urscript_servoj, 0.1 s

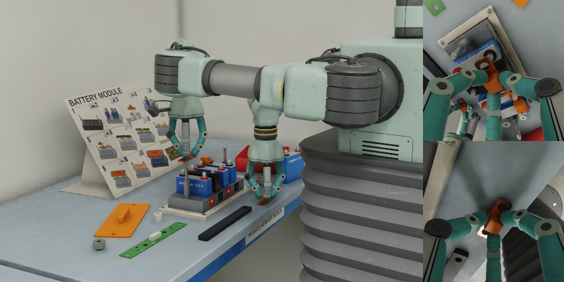R joints 85 32 -103 113 -128 92 47, 436 -123 881, 0 0 -100, -99 -14 0, 21, tips 0 -17 147, 16 9 147, -17 10 147. L joints 93 7 -92 65 -122 109 31, 583 11 1003, 0 0 -100, 99 14 0, 17, tips 0 16 146, 15 -8 146, -15 -8 146. Torso joints 397. Base. Camera -409 1163 1392, 60 -76 -23, -79 -62 -2
servoj([1.4872, 0.5602, -1.8005, 1.9648, -2.2271, 1.6034, 0.8137]) # right
rq_move(217) # right
set_thumb([0.000, -0.017, 0.147]) # right
set_index([0.016, 0.009, 0.147]) # right
set_middle([-0.017, 0.010, 0.147]) # right
servoj([1.6277, 0.1259, -1.6057, 1.1413, -2.1211, 1.9050, 0.5426]) # left
rq_move(224) # left
set_thumb([0.000, 0.016, 0.146]) # left
set_index([0.015, -0.008, 0.146]) # left
set_middle([-0.015, -0.008, 0.146]) # left
set_torso([0.397])
set_base([0.000, 0.000, 0.0000])

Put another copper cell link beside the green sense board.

servoj([1.4957, 0.5601, -1.7972, 1.9688, -2.2207, 1.6107, 0.8123]) # right
rq_move(193) # right
set_thumb([0.000, -0.026, 0.147]) # right
set_index([0.023, 0.013, 0.147]) # right
set_middle([-0.024, 0.014, 0.147]) # right
servoj([1.6804, 0.2618, -1.5892, 1.3546, -2.1071, 1.9554, 0.5953]) # left
rq_move(251) # left
set_thumb([0.000, 0.012, 0.145]) # left
set_index([0.008, -0.005, 0.143]) # left
set_middle([-0.008, -0.005, 0.144]) # left
set_torso([0.393])
set_base([0.000, 0.000, 0.0001])
